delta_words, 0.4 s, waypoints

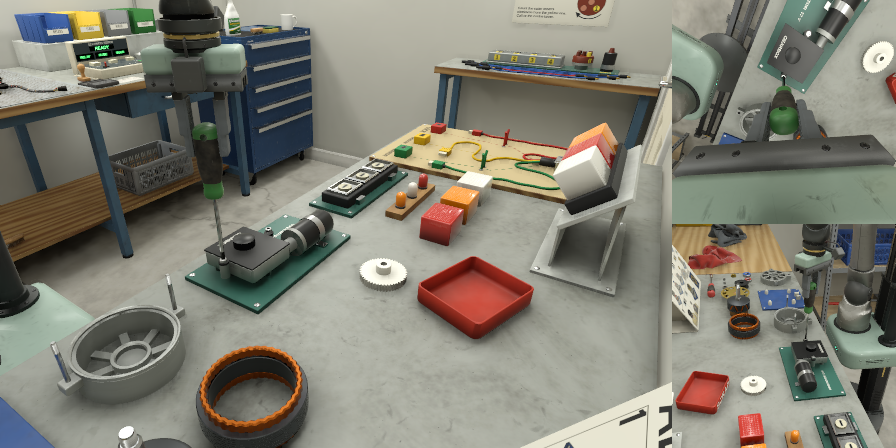R -166 190 555, 0 100 0, 100 0 3, 31. Base. Camera 415, 0 48 88, 100 0 0

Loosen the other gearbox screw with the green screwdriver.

R left 2 down 2 near 1 ccw 49 close 9 B500500500
